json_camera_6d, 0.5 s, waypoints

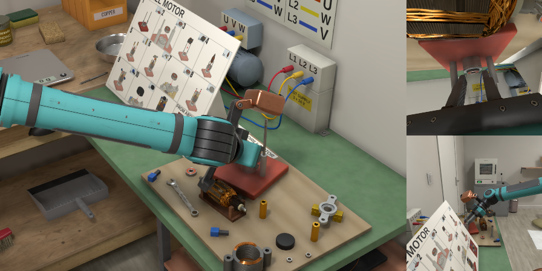R 98 41 1317, 39 14 91, -87 -27 41, 31. Camera 853, 0 -83 -56
{"arm": {"position": [0.098, 0.041, 1.317], "rotation": [-0.305, 0.952, -0.012, -0.870, -0.274, 0.410], "gripper": 0.031}}

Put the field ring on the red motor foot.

{"arm": {"position": [0.091, 0.029, 1.266], "rotation": [-0.308, 0.951, -0.025, -0.870, -0.271, 0.412], "gripper": 0.031}}
